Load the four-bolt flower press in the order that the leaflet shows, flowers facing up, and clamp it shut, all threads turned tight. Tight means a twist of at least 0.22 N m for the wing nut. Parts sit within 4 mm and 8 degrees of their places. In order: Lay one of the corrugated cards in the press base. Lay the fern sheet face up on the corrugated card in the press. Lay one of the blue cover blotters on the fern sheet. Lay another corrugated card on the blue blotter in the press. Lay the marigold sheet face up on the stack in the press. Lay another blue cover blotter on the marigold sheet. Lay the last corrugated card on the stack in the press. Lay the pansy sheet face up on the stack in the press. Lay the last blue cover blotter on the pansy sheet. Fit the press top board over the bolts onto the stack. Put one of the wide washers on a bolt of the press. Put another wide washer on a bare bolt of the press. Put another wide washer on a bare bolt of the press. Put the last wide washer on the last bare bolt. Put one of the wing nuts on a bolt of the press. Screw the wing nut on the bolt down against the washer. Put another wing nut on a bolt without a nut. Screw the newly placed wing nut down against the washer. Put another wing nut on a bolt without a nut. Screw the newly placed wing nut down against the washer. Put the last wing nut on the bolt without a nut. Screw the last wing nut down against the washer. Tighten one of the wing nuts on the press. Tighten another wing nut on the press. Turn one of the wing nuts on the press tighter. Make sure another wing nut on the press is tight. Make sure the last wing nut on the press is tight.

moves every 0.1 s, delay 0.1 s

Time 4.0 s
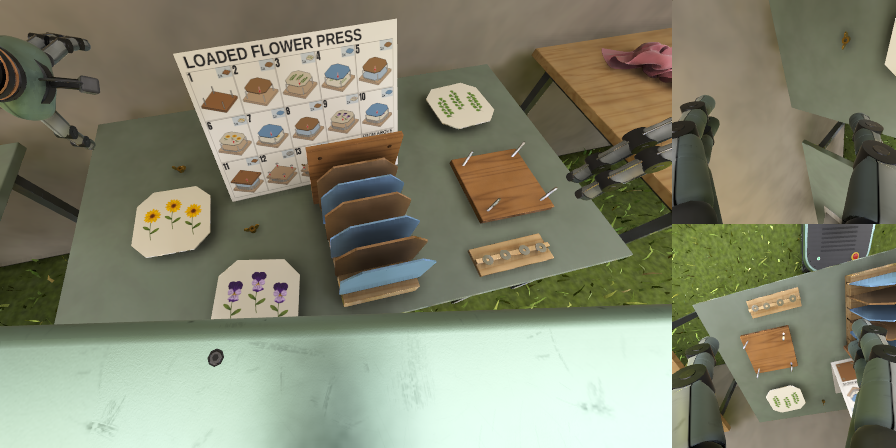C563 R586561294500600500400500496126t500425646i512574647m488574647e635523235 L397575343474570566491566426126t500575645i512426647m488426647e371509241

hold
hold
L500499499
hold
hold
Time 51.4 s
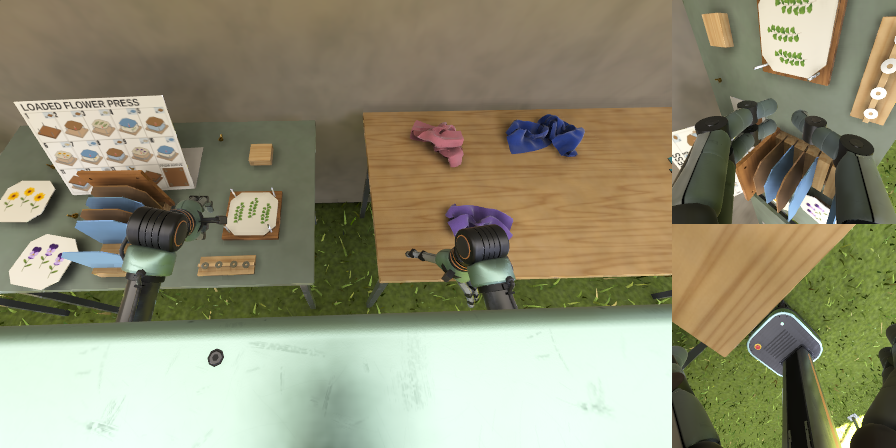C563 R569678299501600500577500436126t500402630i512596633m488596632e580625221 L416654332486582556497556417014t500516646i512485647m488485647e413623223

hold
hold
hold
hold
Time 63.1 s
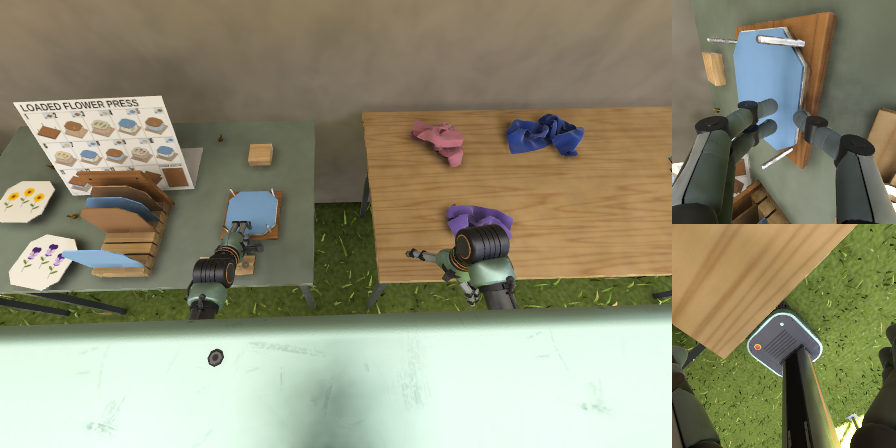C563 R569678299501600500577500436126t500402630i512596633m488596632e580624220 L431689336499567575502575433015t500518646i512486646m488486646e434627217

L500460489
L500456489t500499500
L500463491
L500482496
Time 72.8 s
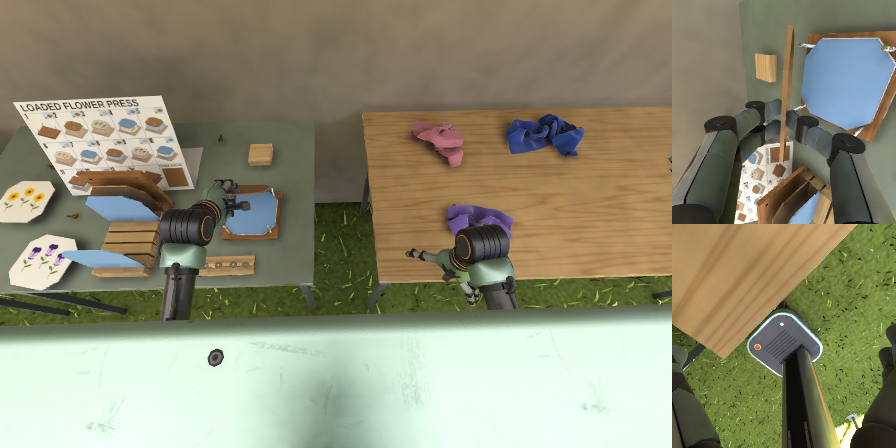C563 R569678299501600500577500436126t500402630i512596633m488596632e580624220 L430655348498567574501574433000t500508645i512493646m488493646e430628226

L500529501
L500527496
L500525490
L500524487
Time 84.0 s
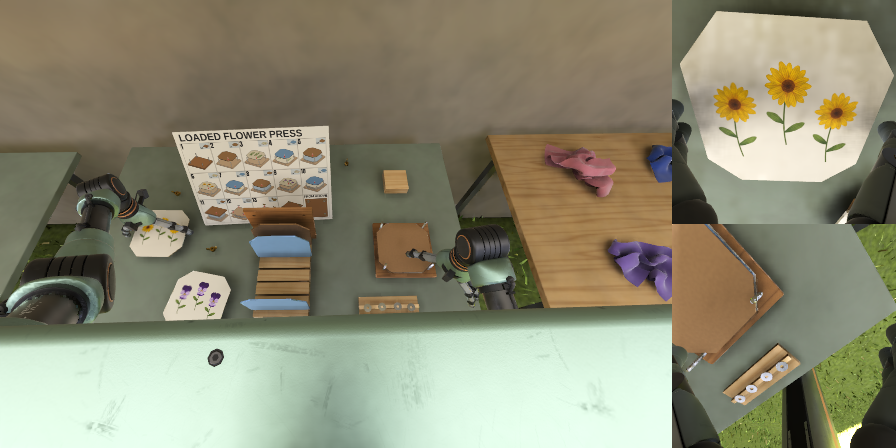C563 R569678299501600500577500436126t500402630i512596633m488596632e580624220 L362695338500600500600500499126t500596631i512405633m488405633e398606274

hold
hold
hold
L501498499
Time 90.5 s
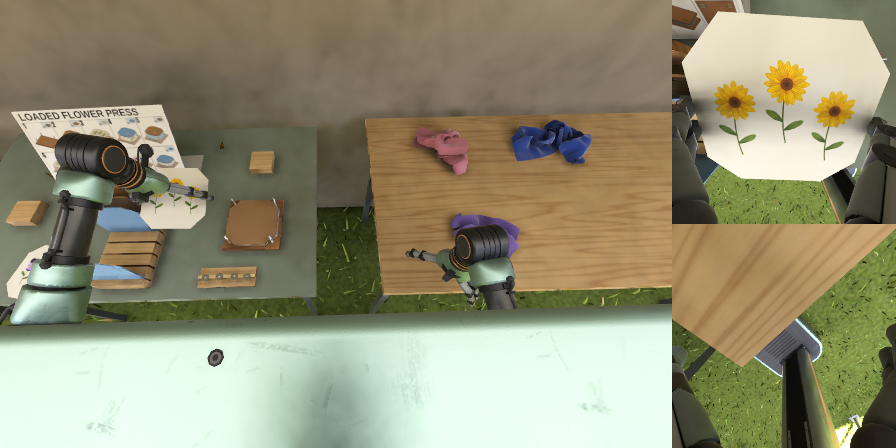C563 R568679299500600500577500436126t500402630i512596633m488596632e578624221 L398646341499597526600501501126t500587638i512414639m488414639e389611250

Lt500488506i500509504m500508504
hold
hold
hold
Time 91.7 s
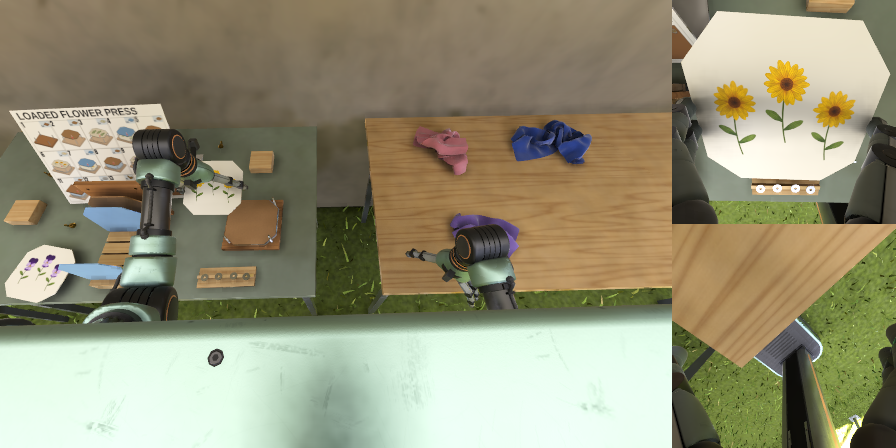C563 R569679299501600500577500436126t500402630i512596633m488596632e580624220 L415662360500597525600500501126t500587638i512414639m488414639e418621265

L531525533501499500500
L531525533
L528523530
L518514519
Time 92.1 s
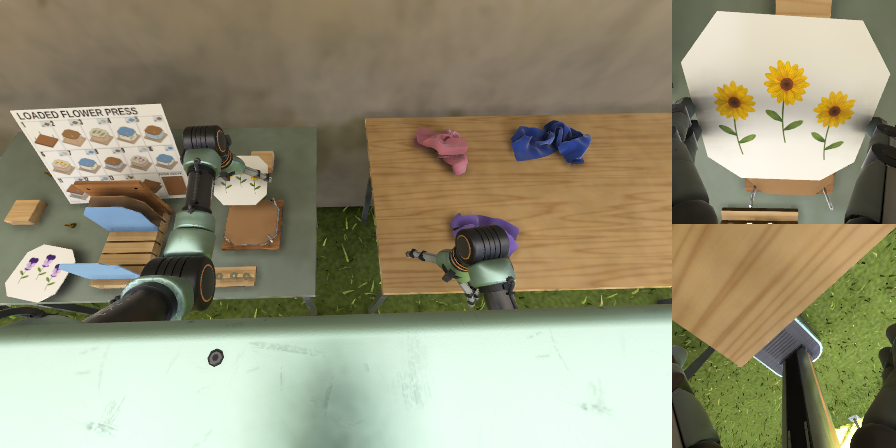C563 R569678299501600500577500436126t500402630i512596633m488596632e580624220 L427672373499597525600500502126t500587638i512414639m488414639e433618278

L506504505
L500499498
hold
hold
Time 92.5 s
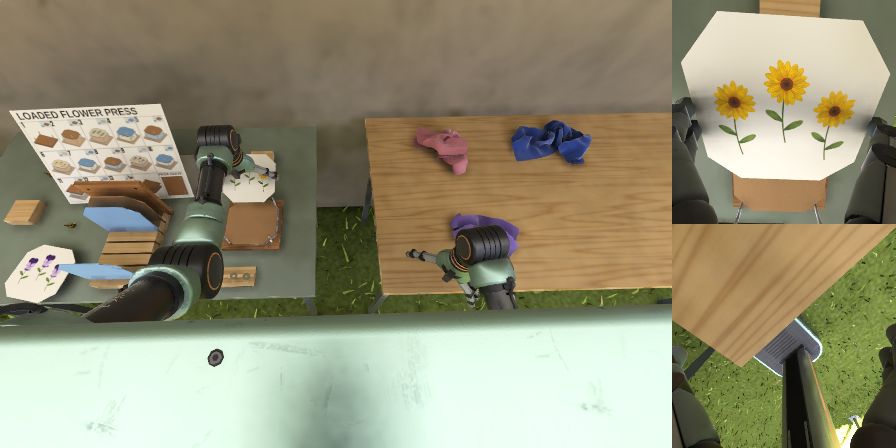C563 R569678299501600500577500436126t500402630i512596633m488596632e580624220 L432676377499597526600500502126t500587638i512414639m488414639e436615283

hold
L499500500
L498500500
L498499500
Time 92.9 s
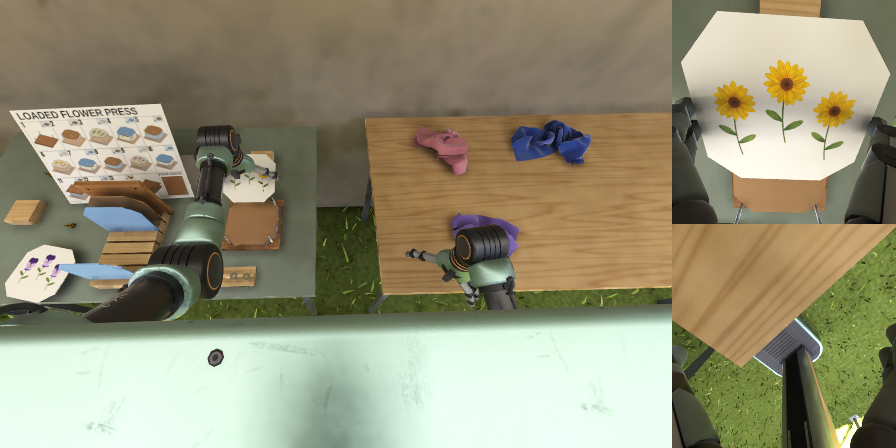C563 R569679299501600500577500436126t500402630i512596633m488596632e580624220 L431676378499597526600500502126t500587638i512414639m488414639e436615283

hold
hold
hold
L501502482499500500500
L501505465
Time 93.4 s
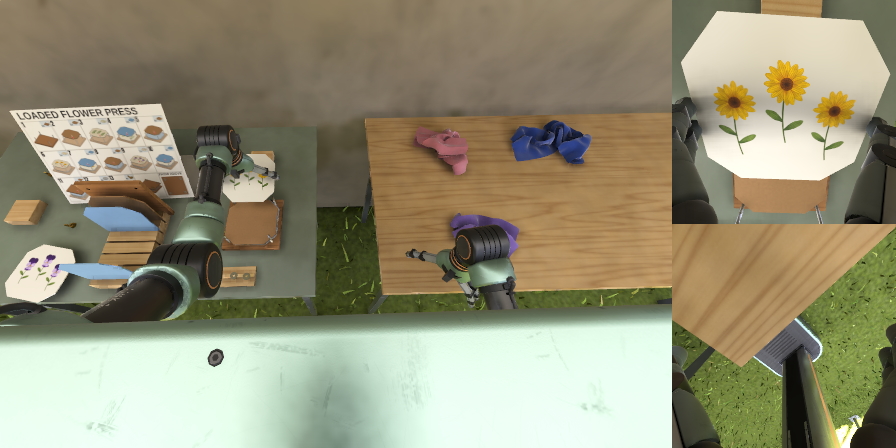C563 R569678299501600500577500436126t500402630i512596633m488596632e580624220 L431676378499597526600500502126t500587638i512414639m488414639e436615283

L501507458498500500500
L501506459498501500500
L501508463498501500500
L501510468
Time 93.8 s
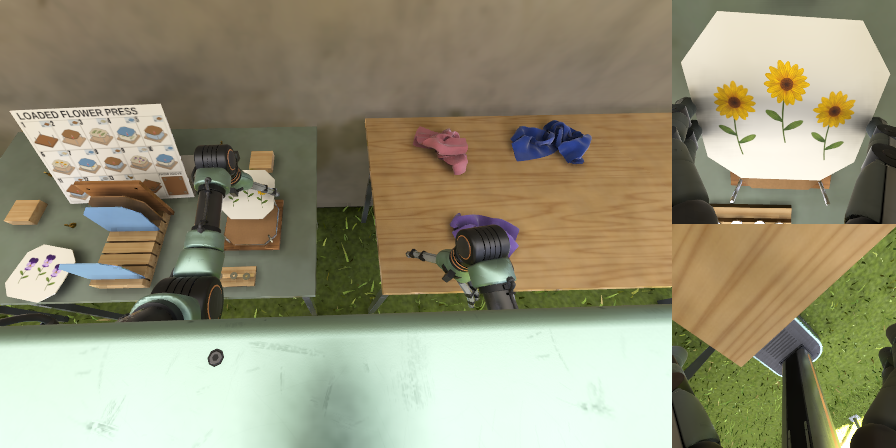C563 R569678299501600500577500436126t500402630i512596633m488596632e580624220 L432679362499597524600500501126t500587638i512414639m488414639e436623269

L500511475
L500511481
L500509486
L500507490499500500500
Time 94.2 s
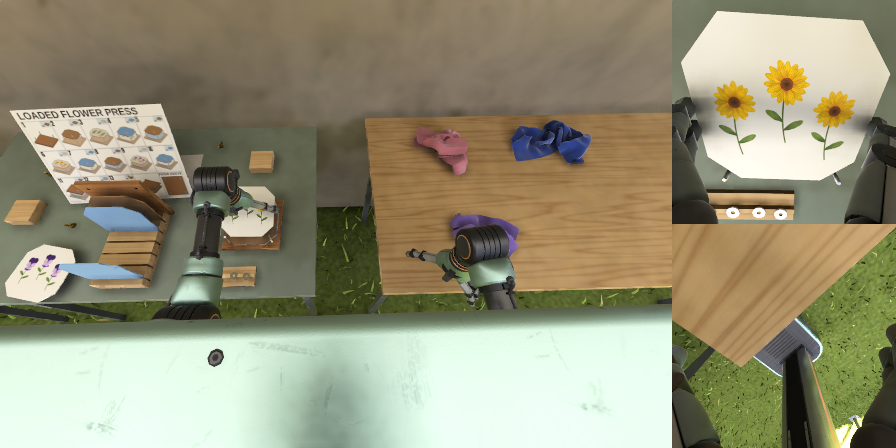C563 R569679299501600500577500436126t500402630i512596633m488596632e580624220 L432684351499597523600500501126t500587638i512414639m488414639e436627258

L500508494496500500500
L500510498493500500500
L500512500491500500500
L499513500490500500500
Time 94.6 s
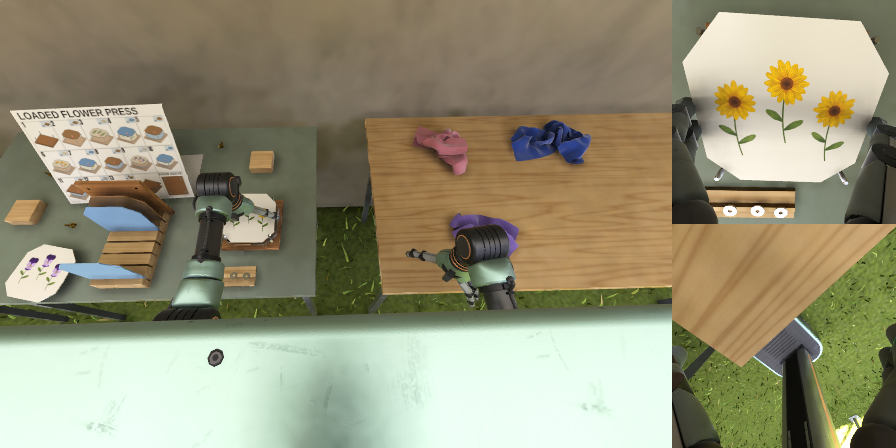C563 R569678299501600500577500436126t500402630i512596633m488596632e580624220 L432688348499598517600500501126t500587638i512414639m488414639e436627259

L500513500490500499500
L500511500492500499500
L500506500495500500500
L500501499
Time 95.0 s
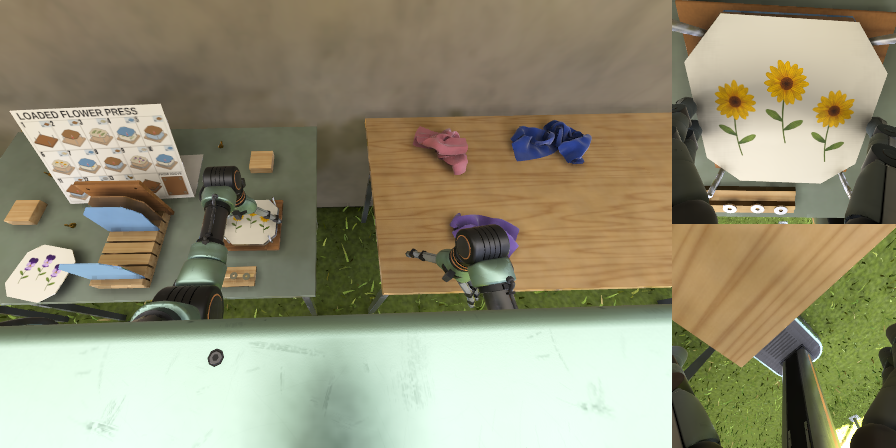C563 R569679299501600500577500436126t500402630i512596633m488596632e580624220 L432693348500600504600500501126t500587638i512414639m488414639e436623268

hold
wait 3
L500500499t500494503i500505502m500504502
Lt500499500i500500501m500500501
Lt500502499i500499499m500498499
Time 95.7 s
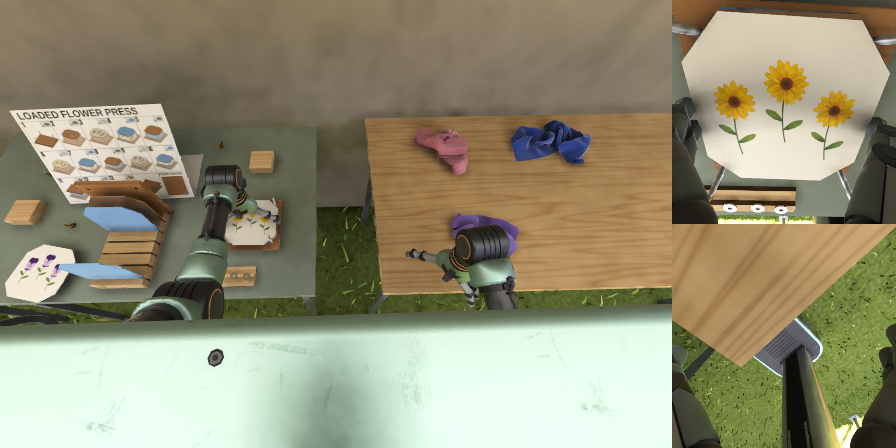C563 R569679299501600500577500436126t500402630i512596633m488596632e580624220 L432695348500600501600500501126t500587638i512413639m488413639e436623269

Lt500503498i500498498m500498498
Lt500504497i500497497m500497497
Lt500508493i500491494m500492494
hold
hold
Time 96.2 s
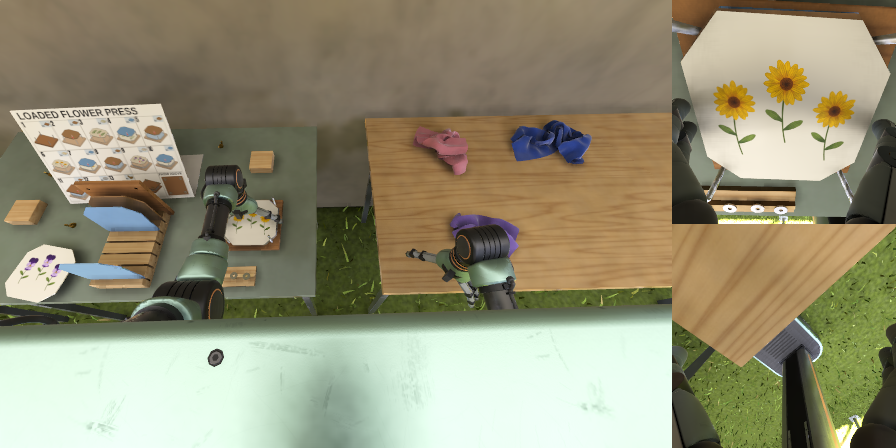C563 R569678299501600500577500436126t500402630i512596633m488596632e580624220 L432695348500600501600500501126t500592634i512409636m488409636e436623269

Li500498499
hold
L499489499
L500472499
L500461499
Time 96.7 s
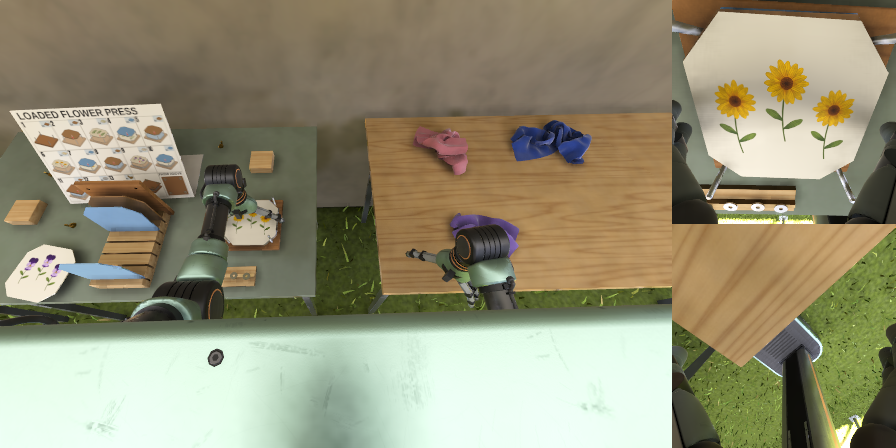C563 R569678299501600500577500436126t500402630i512596633m488596632e580624220 L432694348500600501600500501126t500597630i512404632m488406633e436623269

L500456499
L500466499
L500484500
hold
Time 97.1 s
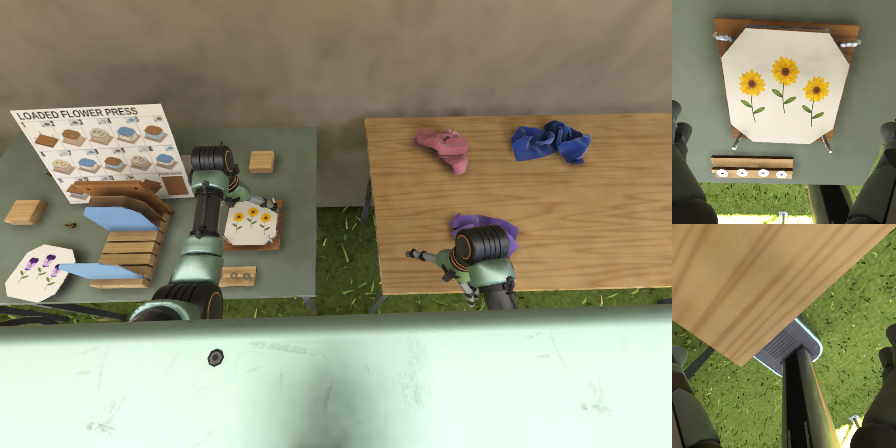C563 R569678299501600500577500436126t500402630i512596633m488596632e580624220 L432677348500600502600500501126t500597630i512404632m488406633e436623268

hold
hold
Lt500496505i500502503m500503503
Lt500491507i500508505m500508505
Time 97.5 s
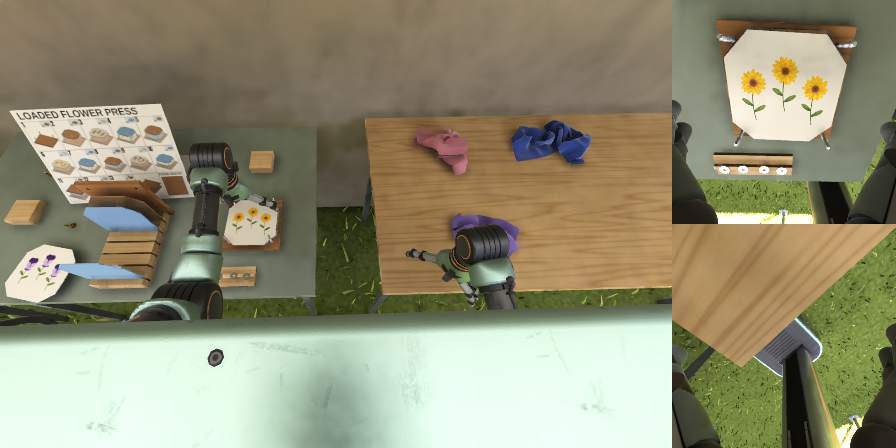C563 R569678299501600500577500436126t500402630i512596633m488596632e580624220 L432676348500600501600500501126t500597630i512404632m488406633e436623268

Lt500491507m500508505
Lt500491507i500508505m500508505
Lt500491506i500508504m500508504
Lt500490506i500508504m500508504
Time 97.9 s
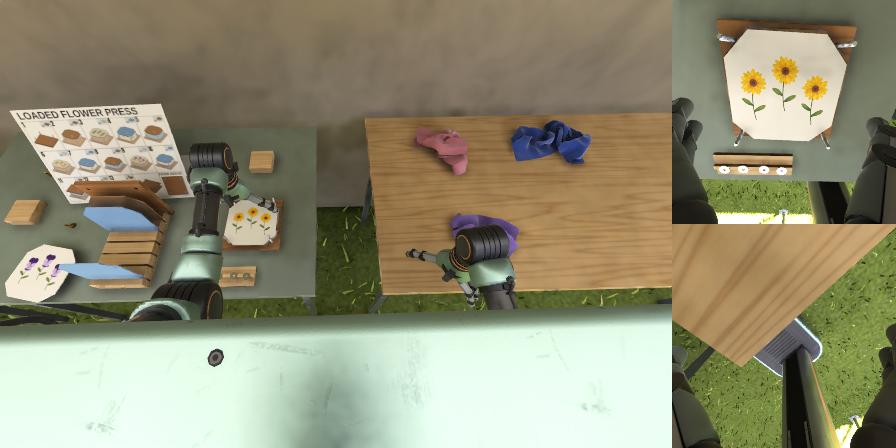C563 R569678299501600500577500436126t500402630i512596633m488596632e580624220 L432676348500600501600500501126t500587639i512412638m488414639e436623268

Lt500490506i500508504m500508504
Lt500490505i500508504m500508504
Lt500490505i500508504m500508504
Lt500490504i500508503m500508503
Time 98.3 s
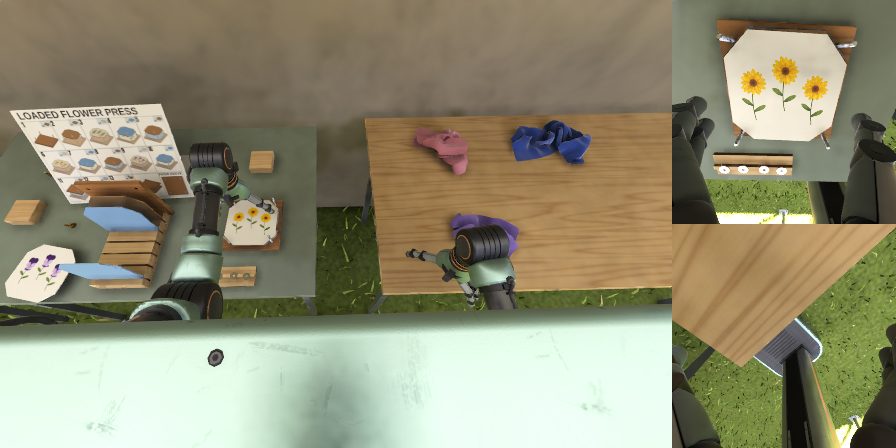C563 R569678299501600500577500436126t500402630i512596633m488596632e580624220 L432676348500600501600500501126t500575646i512422643m488424644e436623268

Lt500490504i500508503m500509503
Lt500489504i500509503m500509503
L496497498500501500500t500505497i500507501m500505500
L479486497500510500500t500500496i500513501m500511500
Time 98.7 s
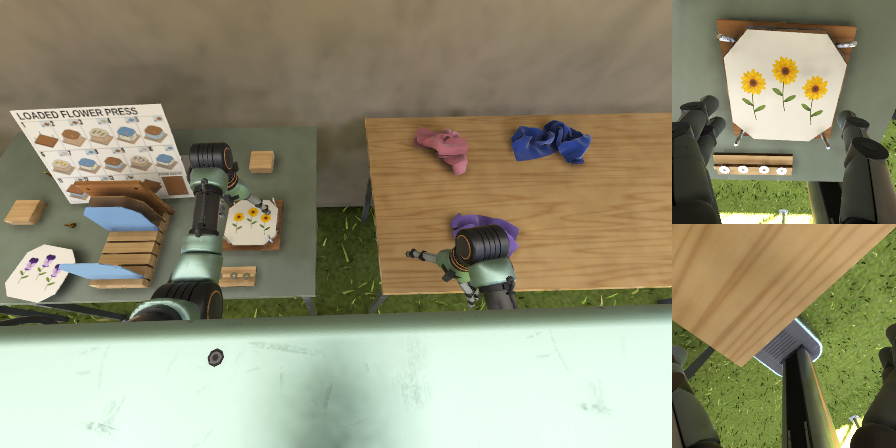C563 R569678299501600500577500436126t500402630i512596633m488596632e580624220 L432676348500600501600500501113t500563650i512431647m488434647e436623268

L460474496500520500500t500500495i500512500m500510499
L451468495500525500500t500494498i500511500m500511500
L449467494500526500500t500492499i500511500m500511500
L449467494500525500500t500491500i500511500m500512500
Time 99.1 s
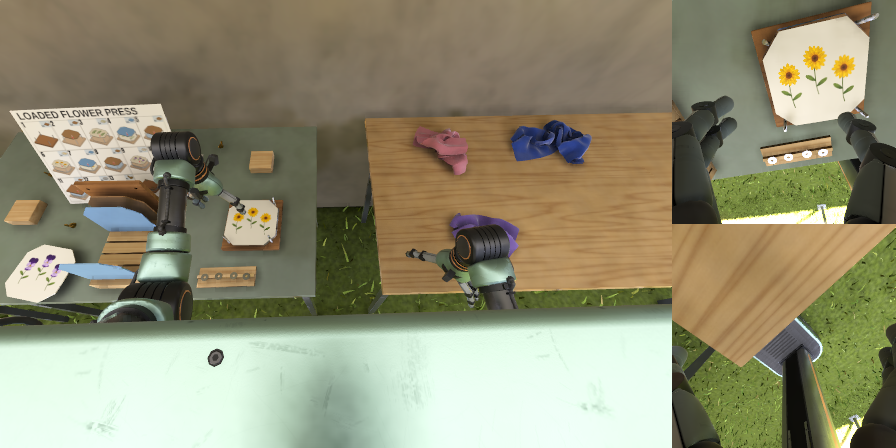C563 R569679299500600500577500436126t500402630i512596633m488596632e580624220 L418667347500600501597500477102t500563646i512444647m488444647e423621268

L451468495499524500500t500491500i500512500m500512500
L452468496499525501500t500492500i500511500m500512500
L451467495500526501500t500492500i500512500m500512500
L451469494500525500500t500491500i500512500m500512500
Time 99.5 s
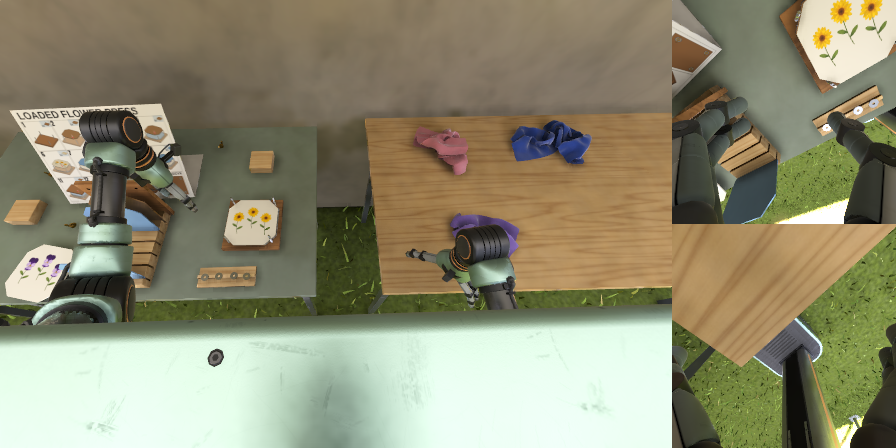C563 R569678299501600500577500436126t500402630i512596633m488596632e580624220 L394651345500600501578501438075t500552646i512459647m488460647e404614268

L449471494500525500500t500491500i500512500m500512500
L446478494499527500500t500490500i500512500m500512500
L445489495499528500500t500491500i500512500m500512500
L445503495500528501500t500488500i500513500m500513500
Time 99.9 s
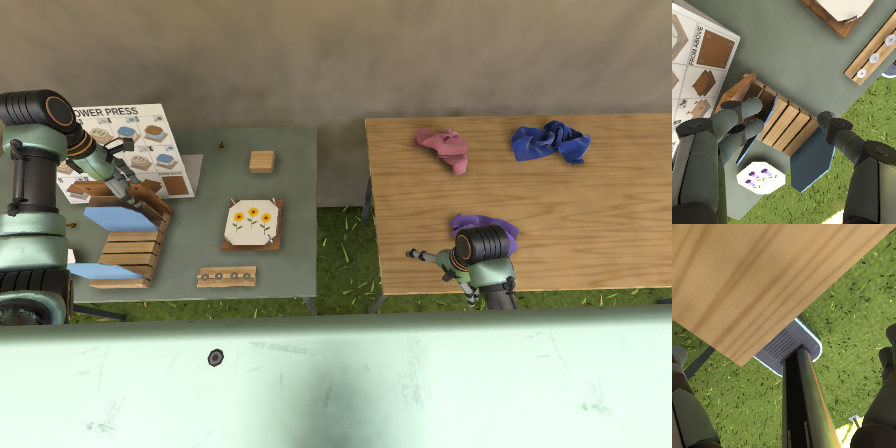C563 R569678299501600500577500436126t500402630i512596633m488596632e580624220 L371641343501600500548500413050t500541646i512473647m488474647e388602267

L446514494500528501500t500488500i500507500m500506500
L448521494500527501500t500487500i500506500m500506500
L454523495501524501500t500487500i500504500
L472516496500515501500t500493499i500502499m500502499
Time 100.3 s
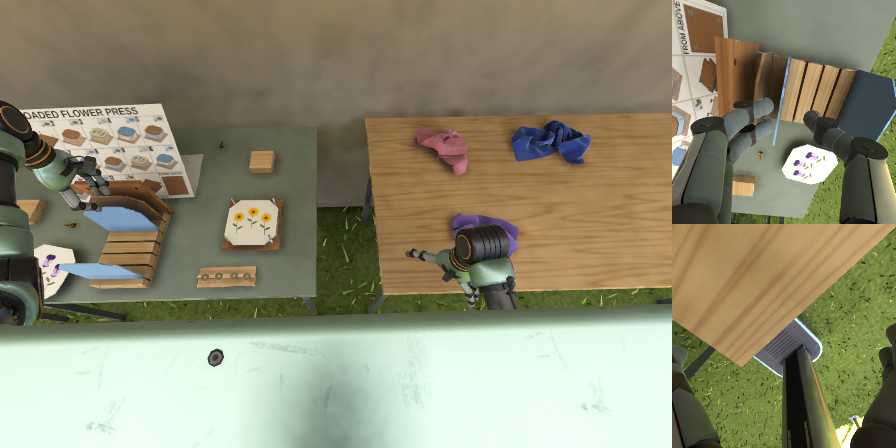C563 R569678299501600500577500436126t500402630i512596633m488596632e580624220 L347648341500600500510500401026t500526646i512482647m488483647e383595269

L492505499500505501500t500496499i500505499m500504499
Lt500496500i500501500m500501500
Lt500497500i500501500m500501500
Lt500493498i500504499m500504499
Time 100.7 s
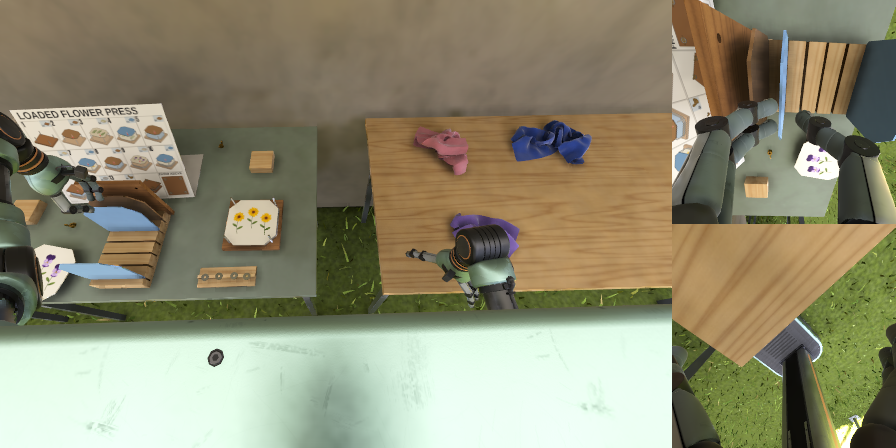C563 R569678299501600500577500436126t500402630i512596633m488596632e580624220 L342651340500600500502500400016t500519646i512486646m488486646e383592271

Lt500499500i500501500m500500499
Lt500499500i500499500m500498500
L502499498m500497501
hold
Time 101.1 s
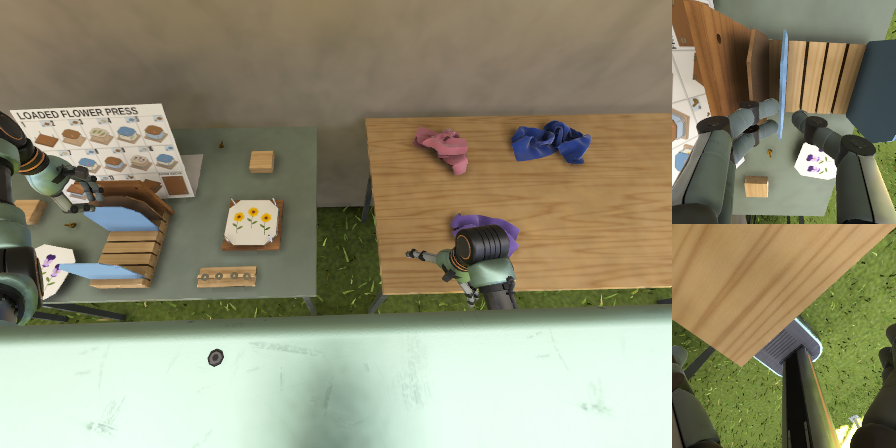C563 R569678299501600500577500436126t500402630i512596633m488596632e580624220 L342651340500600500502500400013t500517645i512487646m488486646e383593271

hold
hold
L500510502
L500521504
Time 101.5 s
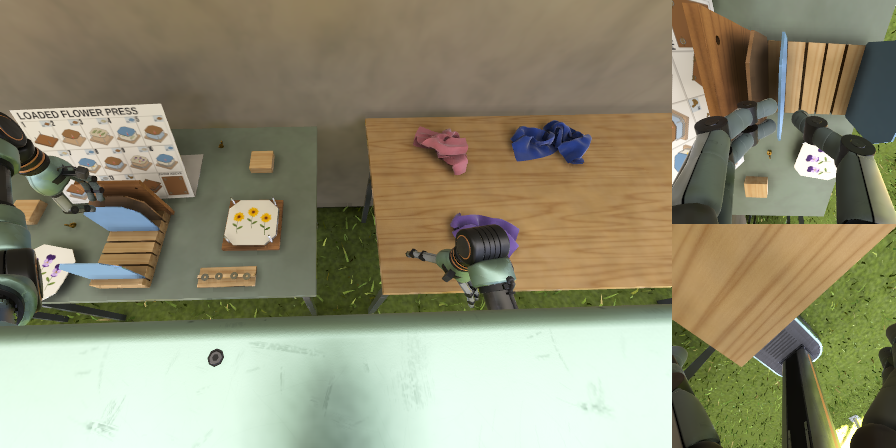C563 R569678299501600500577500436126t500402630i512596633m488596632e580624220 L342651340500600500502500400014t500516645i512485646m488485647e383593271

L501524503
L501519500
L501511498
hold
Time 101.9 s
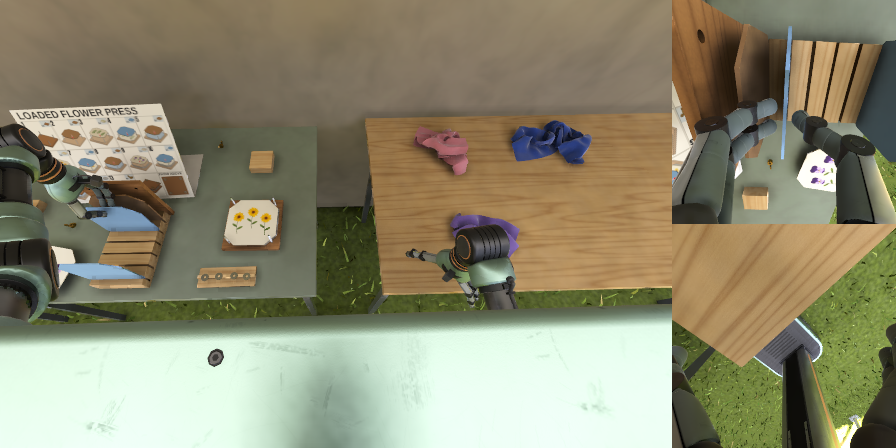C563 R569678299501600500577500436126t500402630i512596633m488596632e580624220 L342661341500600500502500400013t500516645i512486646m488486646e386594275

hold
Li500499501
Li500498501
hold
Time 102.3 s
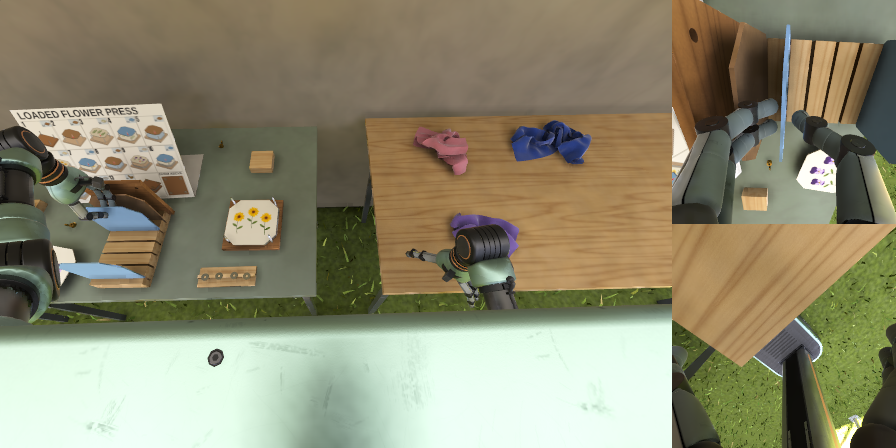C563 R569678299501600500577500436126t500402630i512596633m488596632e580624220 L342662341500600500502500400013t500516645i512486646m488486646e386594275

Lt500496500i500504500m500504500
hold
Lt500496500i500505500m500504500
Lt500496500i500505500m500505500
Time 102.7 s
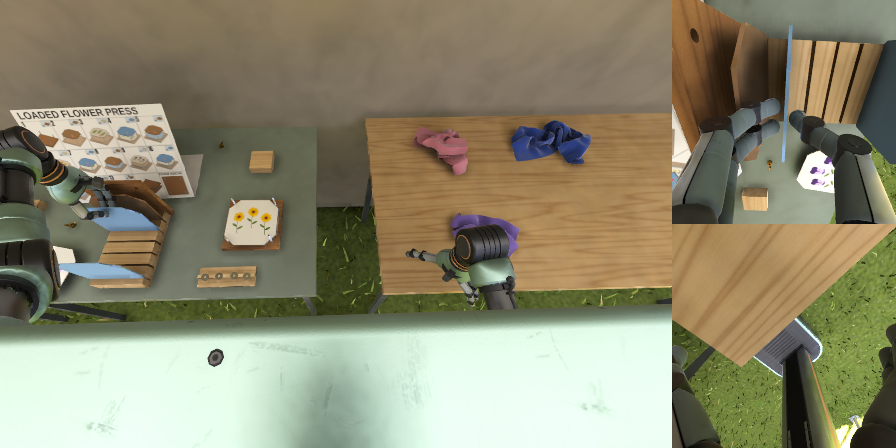C563 R569678299501600500577500436126t500402630i512596633m488596632e580624220 L342662341500600500502500400007t500513645i512489647m488489646e386594275

Lt500496500i500505500m500505500
Lt500496500i500505500m500505500
Lt500499500i500501500m500501500
Lt500494497i500504498m500504498
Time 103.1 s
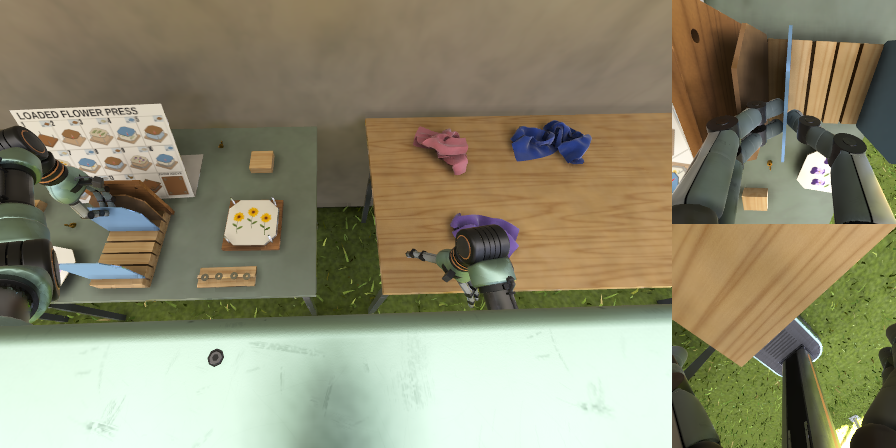C563 R569678299501600500577500436126t500402630i512596633m488596632e580624220 L342661341500600500502500400000t500511646i512493647m488493647e386594275

Lt500489494i500508495m500508495
Lt500486492i500511494m500511494
Lt500487493m500510495
Lt500487494
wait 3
L503479499
L508463499
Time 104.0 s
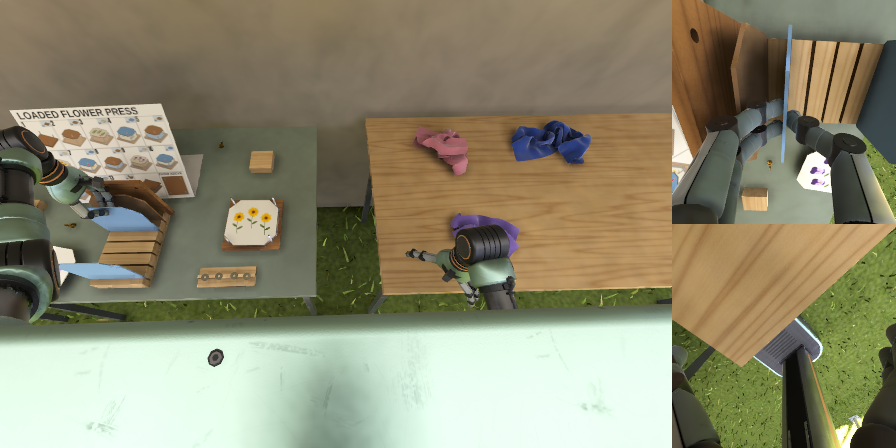C563 R569678299501600500577500436126t500402630i512596633m488596632e580624220 L343661341500600500502500400000t500509644i512494646m488494646e386594275

L527466499
L549479499
L561488499
L564491500500500499500
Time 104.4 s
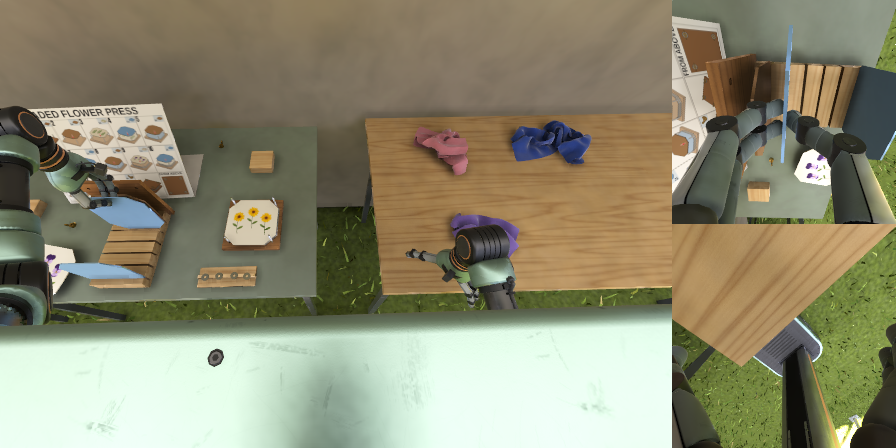C563 R569678299501600500577500436126t500402630i512596633m488596632e580624220 L357649341499600500501500400000t500509644i512494646m488494646e384597268

L564492500502500499500
L561491499504500499500
L558486497511500499500
L557482495519500500500
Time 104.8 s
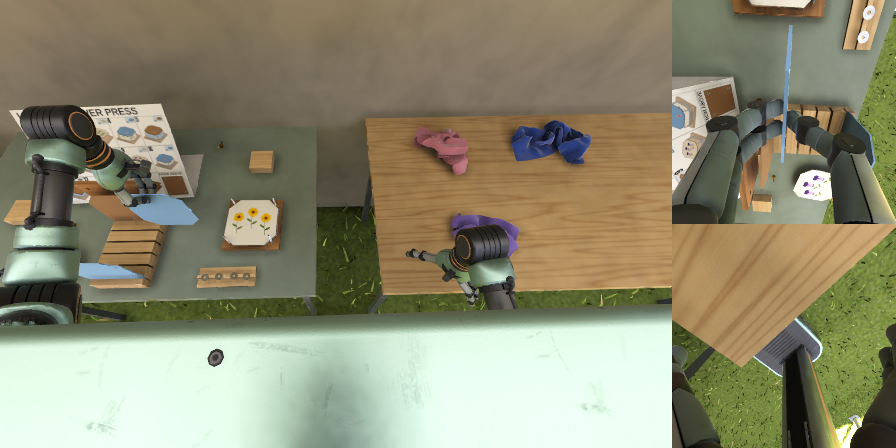C563 R569678299501600500577499436126t500402630i512596633m488596632e580624220 L383645342499600505501505400000t500509644i512494646m488494646e390606262

L557485492524500500500
L560491492527500499500
L559503494527501499500
L557514495527501499500
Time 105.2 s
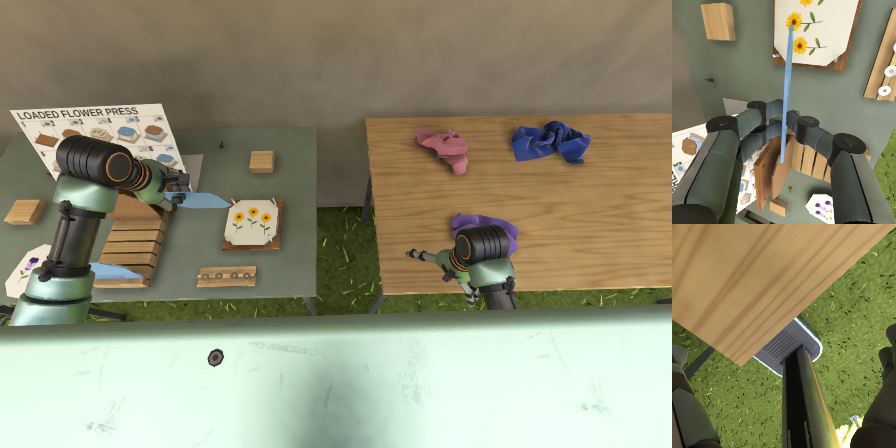C563 R569678299501600500577500436126t500402630i512596633m488596632e580624220 L405640340498593536501536407000t500509644i512494646m488494646e391612246

L551520495525500499500
L546523494523500500500
L538521494520500501500
L521512496
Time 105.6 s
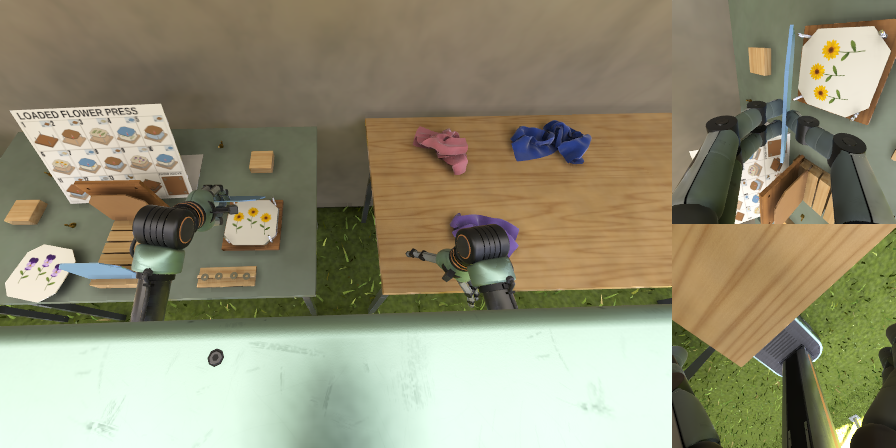C563 R569678299501600500577500436126t500402630i512596633m488596632e580624220 L429649339499572570501570428000t500509644i512494646m488494646e419626224

L506503499504501500500
hold
L498501500500500499500
L499504500
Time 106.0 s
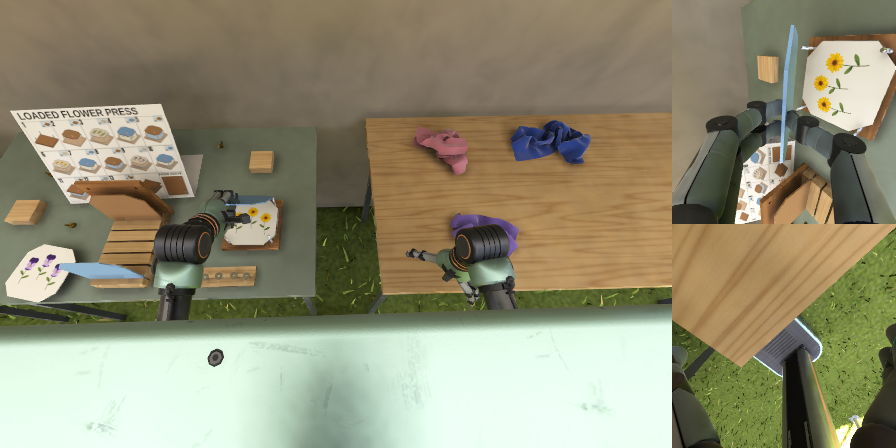C563 R569679299501600500577500436126t500402630i512596633m488596632e580624220 L433651339499567575500575433000t500509644i512494646m488494646e431627217

L499514502
L499524505
L499528505
L499529502
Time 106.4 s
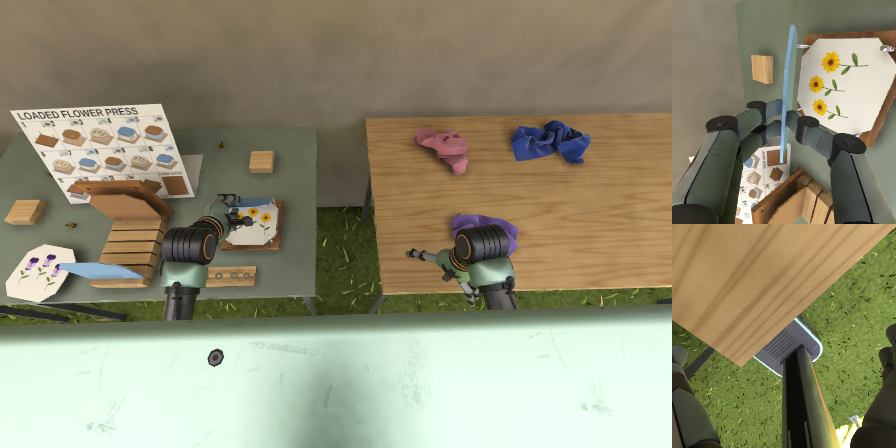C563 R569679299500600500577500436126t500402630i512596633m488596632e580624221 L432659341499567574501574433000t500509644i512494646m488494646e431627218

L499526495
L500524489
L500523486
L500523486
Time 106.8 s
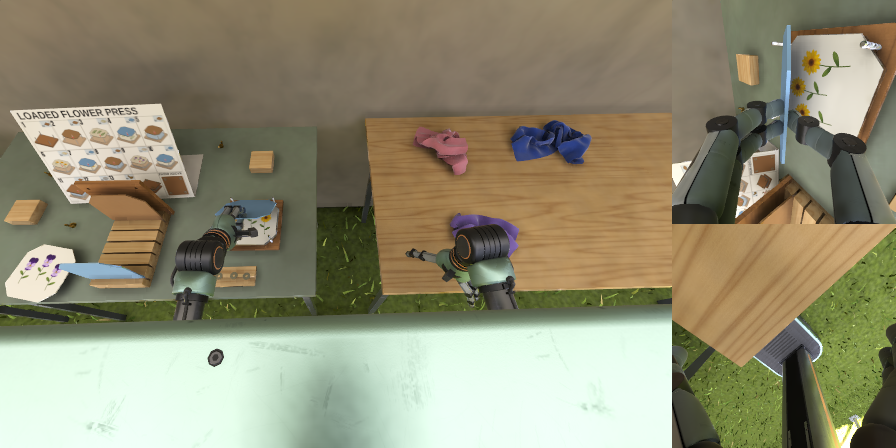C563 R569679299501600500577500436126t500402630i512596633m488596632e580624220 L432669339499567574501574433000t500509644i512494646m488494646e433627216

L500524489
L500523493
L500522495
L500520497
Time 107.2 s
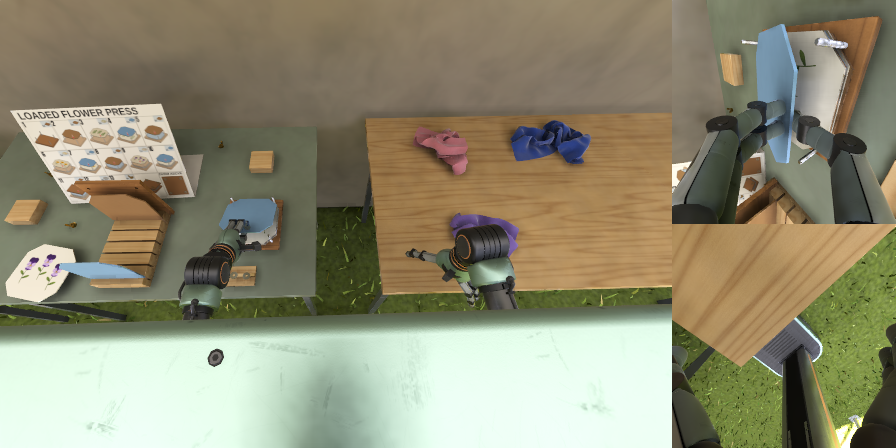C563 R569678299501600500577500436126t500402630i512596633m488596632e580624221 L432681334499567575501575433000t500510645i512494645m488494645e434626213

L499517498t500485492i500509497m500508497
L499514499
L499509500
Lt500482491i500508497
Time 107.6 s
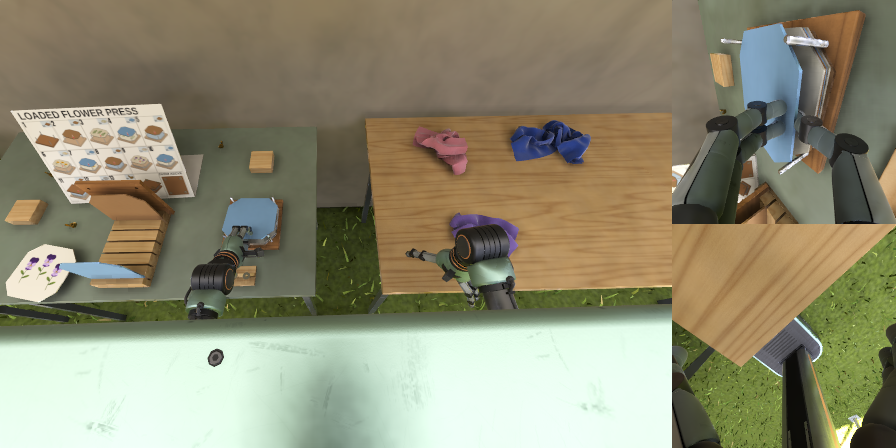C563 R569678299500600500577500436126t500402630i512596633m488596632e580624221 L432687333499566575501575434001t500513646i512495645m488494645e434626213

hold
Li500507498m500507498
Lt500488495i500505499m500505499
L500500501t500497499i500501500m500501500
Lt500501500i500499500m500499500
L499499500t500502500i500498500m500498500
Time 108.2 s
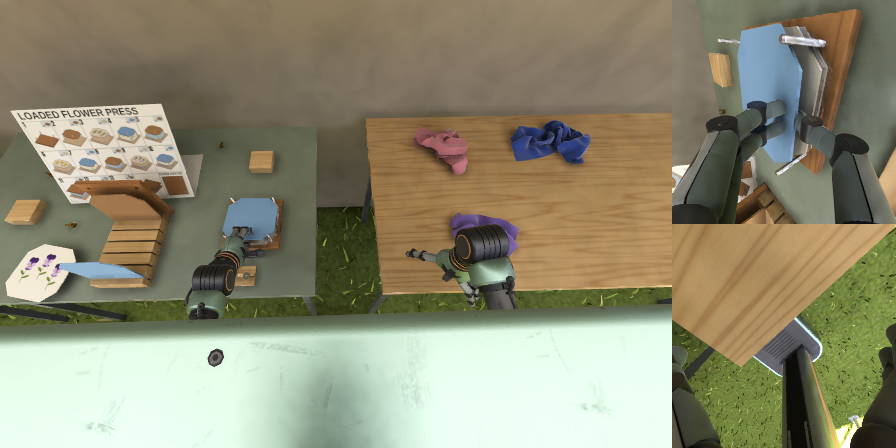C563 R569678299501600500577500436126t500402630i512596633m488596632e580624221 L432688333499566575501575434003t500514647i512494646m488494646e435626213

L499498498t500503499i500496500m500496500
L500498494t500503499i500495500m500495500
L500499489
L500499487i500498500m500498500
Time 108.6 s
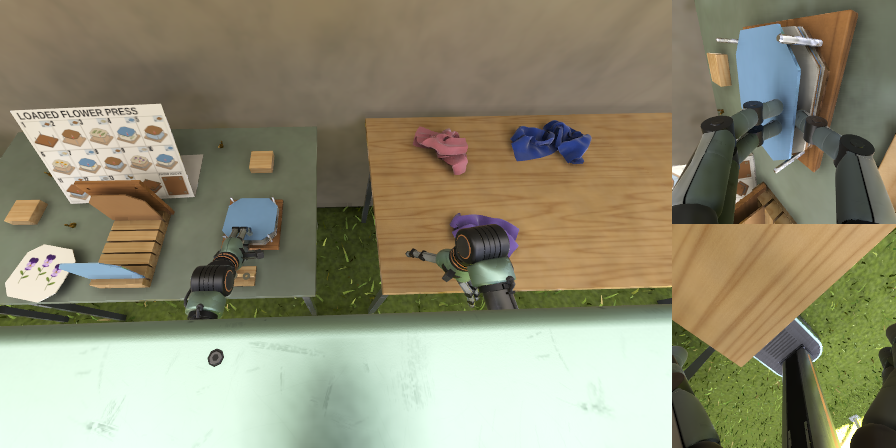C563 R569678299501600500577500436126t500402630i512596633m488596632e580624220 L432687332499567574501575433009t500517646i512491645m488491645e434626212

L500492487
L500476488t500499500i500498500m500498500
L500461489t500498500i500497501m500497501
L500456489i500497501m500497501
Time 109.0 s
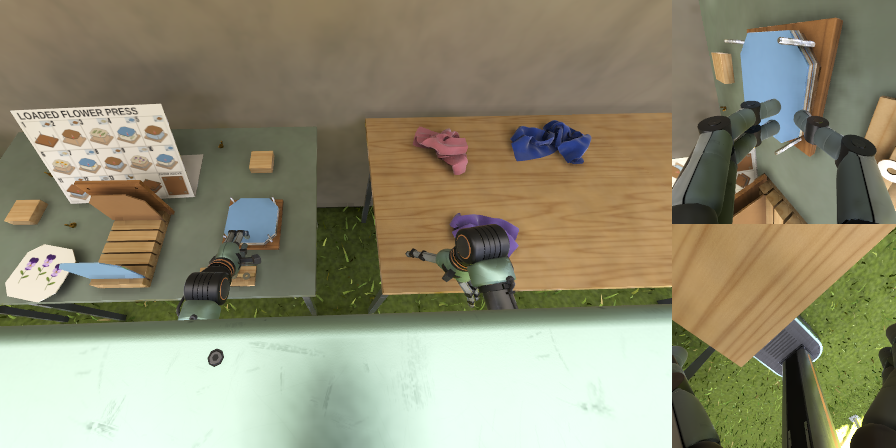C563 R569678299501600500577500436126t500402630i512596633m488596632e580624221 L432681326499567574501574433013t500518646i512488645m488488645e434623206

L500461490
L500478495
L500492499i500499500m500499500
hold
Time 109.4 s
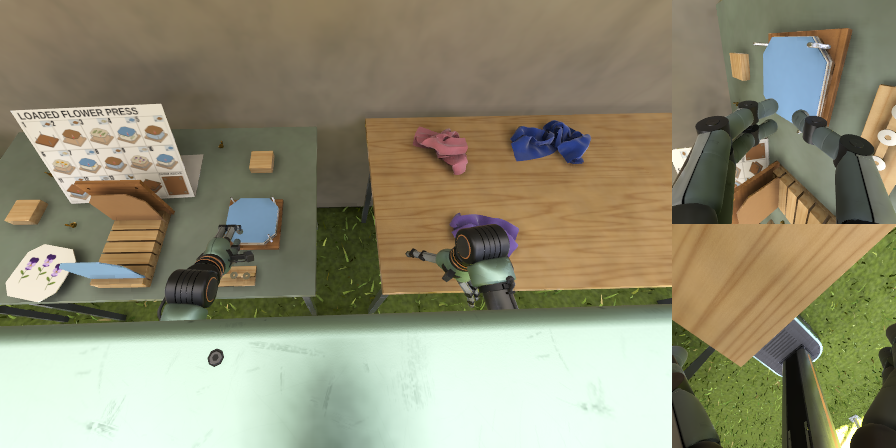C563 R569678299501600500577500436126t500402630i512596633m488596632e580624221 L432668323499567574501574433013t500517646i512486646m488486646e430620201

hold
hold
hold
L499500499
hold
